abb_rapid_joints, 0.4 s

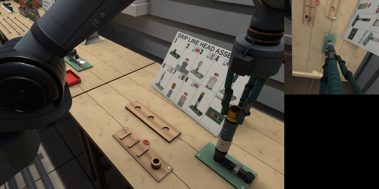R joints 49 -8 43 74 -21 74 166, 498 -410 215, 0 0 -100, 74 67 0, 36. Torso joints 824. Base. Camera 45 -420 557, 67 46 -59, 55 -83 -2
MoveAbsJ [49.1,-7.9,43.3,74.1,-20.5,74.0,165.9], vmax, fine, tool0;
g_MoveTo 35.9;
Set_torso [824.3];
Set_base [0.0,0.0,0.0];

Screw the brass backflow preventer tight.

g_MoveTo 50.9;
Set_base [0.1,0.2,0.0];
